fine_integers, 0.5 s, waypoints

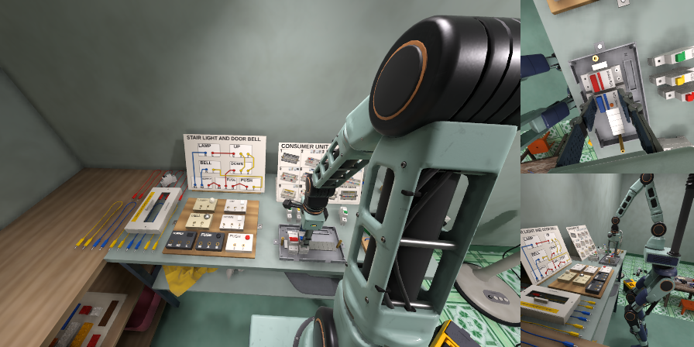R 366 -12 76, 1 0 -100, 100 -1 1, 44. Base. Camera 5 139 696, 76 4 -65, 5 -100 0
36559,-1218,7559,22199,22045,124,4410,0,0,0

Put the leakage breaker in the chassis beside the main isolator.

36504,-1010,6212,22051,22228,77,3255,-62,-15,-4
